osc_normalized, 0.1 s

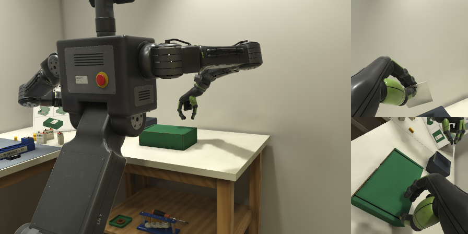R 460 -77 929, -9 -5 -99, -3 100 -5, 30, tips 15 24 124, 24 70 125, 6 69 125, -10 41 66, -21 39 59. L 534 261 982, 77 -34 -54, -57 0 -82, 0, tips 15 -41 124, 23 -51 125, 6 -53 125, -10 -42 56, -22 -42 51. Base. Camera -774 -676 1184, 87 47 -18, 47 -88 -3

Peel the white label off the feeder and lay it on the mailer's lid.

[0.000, 0.000, 0.000, 0.000, 0.000, 0.000, 0.36, 0.000, 0.000, 0.000, 0.000, 0.000, 0.000, 0.000, 0.000, 0.000, 0.000, 0.000, 0.000, 0.000, 0.000, 0.000, 0.000, 0.000, 0.000, 0.000, 0.000, 0.000, 1.00, 0.000, 0.000, 0.000, 0.000, 0.000, 0.000, 0.000, 0.000, 0.000, 0.000, 0.000, 0.000, 0.000, 0.000, 0.000, 0.000, 0.000, 0.000]
